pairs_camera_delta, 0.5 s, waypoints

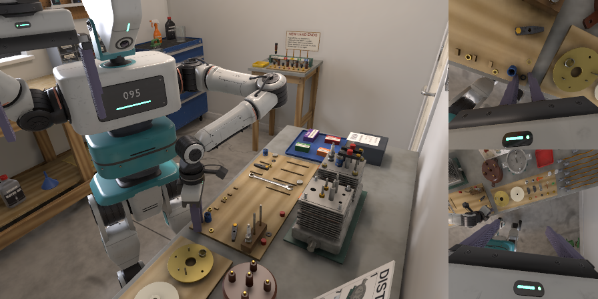R -280 -48 490, 5 86 50, -83 31 -46, 128. L -79 224 882, 4 86 50, -5 50 -86, 26. Base. Camera 652, -5 -86 -50

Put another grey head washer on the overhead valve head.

R: position x=+0 y=+0 z=+0 | L: position x=+0 y=+1 z=+1 rotation rx=+0.0 ry=-0.1 rz=+0.0 grip=-15 | base forward=+0 left=+0 turn_left=+0.0
